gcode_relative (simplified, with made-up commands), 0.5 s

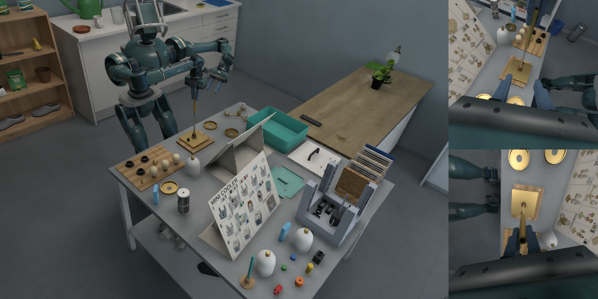R 442 -3 310, -1 -3 -100, 94 34 -2, 14. L 412 166 288, 12 -76 -64, -99 -16 0, 45. Base. Camera 1527 -1063 1193, -48 61 -63, 74 67 8

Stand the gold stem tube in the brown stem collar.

T1 G91 G1 X2.3 Y5.6 Z-9.1 A-2.1 B1.2 C-0.1 S0.4
